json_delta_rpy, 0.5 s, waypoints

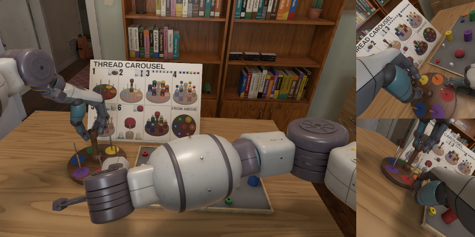R 671 313 9, 29 2 -96, 96 -1 29, 0, tips 44 96 117, 40 136 150, 8 50 80. L 793 390 135, 1 0 -100, -78 62 0, 23, tips 24 -36 153, 34 -79 154, 8 -79 155. Camera 181 204 530, 86 -10 -50, -10 -99 3

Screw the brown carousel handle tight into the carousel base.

{"right": {"position": {"x": 0.3, "y": -0.5, "z": -5.5}, "rotation": {"roll": -0.5, "pitch": 1.6, "yaw": 0.0}, "thumb": {"thumb_x": -0.1, "thumb_y": -0.1, "thumb_z": 0.0}, "index": {"index_x": -0.9, "index_y": -7.6, "index_z": 2.4}, "middle": {"middle_x": 0.0, "middle_y": -0.6, "middle_z": 0.3}}, "left": {"position": {"x": 1.4, "y": 1.0, "z": -0.5}, "rotation": {"roll": -0.3, "pitch": 0.5, "yaw": 24.5}, "grip": 0.30, "thumb": {"thumb_x": -0.9, "thumb_y": 8.2, "thumb_z": 0.1}, "index": {"index_x": -0.6, "index_y": -9.4, "index_z": 0.1}, "middle": {"middle_x": 0.0, "middle_y": -8.4, "middle_z": 0.0}}}
